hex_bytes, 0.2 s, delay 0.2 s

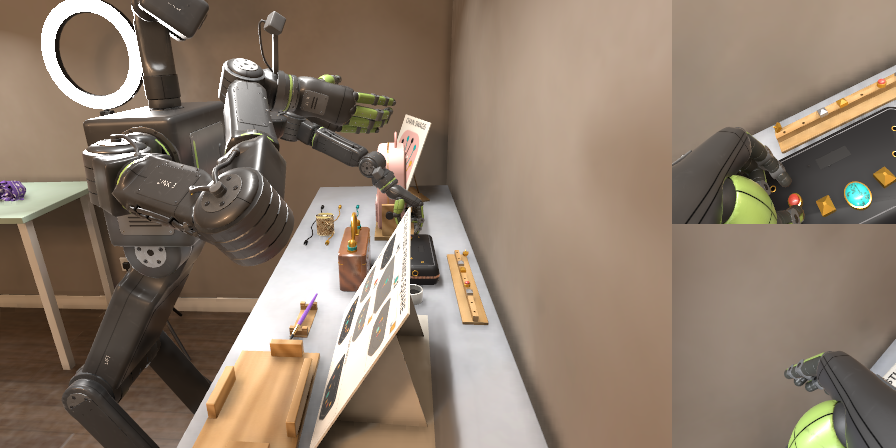R 43 68 852, 56 2 83, 76 38 -53, 96, tips 15 -12 123, 21 106 124, 4 106 125, -13 107 122, -28 104 102. L 189 493 1233, -2 97 -25, -99 1 11, 10, tips 15 -29 124, 16 -65 125, 6 -43 71, -10 -41 64, -22 -40 58. Base. Camera 577, -2 35 94, 100 5 0

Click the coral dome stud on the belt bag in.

80080080080080080000080080080080080080080080080080080080080080080080E7F27FF800800800E3F80080080080080080080080180F800800800800800800800800800
